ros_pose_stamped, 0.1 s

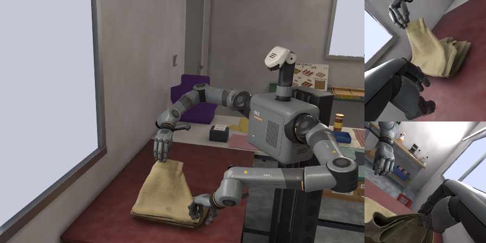R 542 -156 248, 25 29 -92, 59 71 38, 0, tips 15 36 124, 24 51 125, 6 52 125, -13 48 121. L 515 162 135, 4 -17 -98, -21 96 -17, 30, tips 17 -24 123, 26 -70 125, 6 -70 124, -15 -71 121. Base. Camera 1131 1182 911, -43 -85 -32, -90 44 3
right_pose: {position: {x: 0.5425, y: -0.1559, z: 0.2485}, orientation: {x: 0.334, y: 0.922, z: 0.181, w: 0.069}}
right_gripper: {position: 0.0000}
right_thumb: {thumb_x: 0.0155, thumb_y: 0.0356, thumb_z: 0.1243}
right_index: {index_x: 0.0238, index_y: 0.0511, index_z: 0.1251}
right_middle: {middle_x: 0.0056, middle_y: 0.0522, middle_z: 0.1250}
right_ring: {ring_x: -0.0126, ring_y: 0.0476, ring_z: 0.1213}
left_pose: {position: {x: 0.5152, y: 0.1623, z: 0.1355}, orientation: {x: -0.109, y: 0.990, z: -0.087, w: 0.012}}
left_gripper: {position: 0.0300}
left_thumb: {thumb_x: 0.0170, thumb_y: -0.0235, thumb_z: 0.1231}
left_index: {index_x: 0.0256, index_y: -0.0701, index_z: 0.1246}
left_middle: {middle_x: 0.0056, middle_y: -0.0699, middle_z: 0.1243}
left_ring: {ring_x: -0.0147, ring_y: -0.0708, ring_z: 0.1214}
base: {forward: 0.0000, left: 0.0000, turn_left: 0.000}

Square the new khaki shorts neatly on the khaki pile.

right_pose: {position: {x: 0.5604, y: -0.1352, z: 0.2678}, orientation: {x: 0.336, y: 0.930, z: 0.137, w: 0.056}}
right_thumb: {thumb_x: 0.0184, thumb_y: 0.0553, thumb_z: 0.1176}
right_index: {index_x: 0.0229, index_y: 0.0403, index_z: 0.1211}
right_middle: {middle_x: 0.0056, middle_y: 0.0473, middle_z: 0.1226}
right_ring: {ring_x: -0.0131, ring_y: 0.0475, ring_z: 0.1213}
left_pose: {position: {x: 0.5148, y: 0.1623, z: 0.1356}, orientation: {x: -0.109, y: 0.990, z: -0.087, w: 0.012}}
left_gripper: {position: 0.0303}
left_thumb: {thumb_x: 0.0172, thumb_y: -0.0230, thumb_z: 0.1230}
left_index: {index_x: 0.0257, index_y: -0.0703, index_z: 0.1246}
left_middle: {middle_x: 0.0056, middle_y: -0.0698, middle_z: 0.1243}
left_ring: {ring_x: -0.0150, ring_y: -0.0707, ring_z: 0.1214}
